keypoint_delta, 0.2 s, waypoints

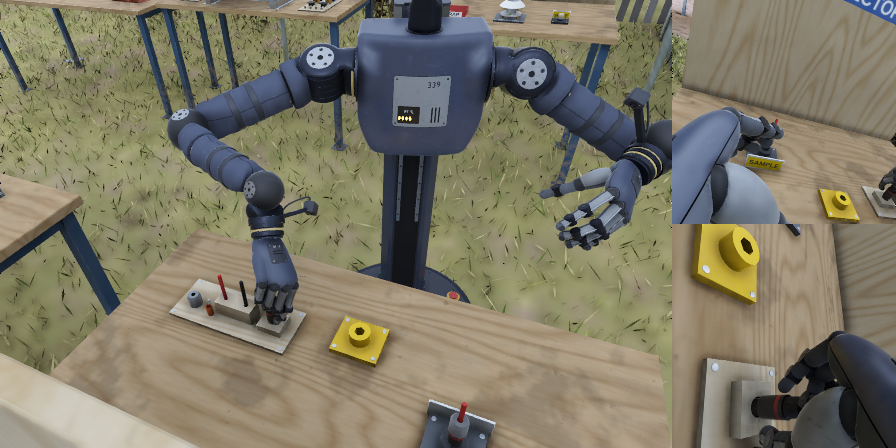R -148 652 547, -34 92 -22, 54 0 -84, 20, tips 15 23 124, 15 71 125, 6 43 74, -10 40 66, -21 39 60. L 331 453 568, -87 48 6, 15 16 97, 96, tips 15 12 123, 21 -106 124, 4 -106 125, -13 -107 122, -28 -104 102. Base. Camera 705, -3 64 77, 100 4 0

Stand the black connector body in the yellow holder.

R500499501507501488493500510t500507500i500493500m500500500r500500500l501500499 L500500500 B500500500
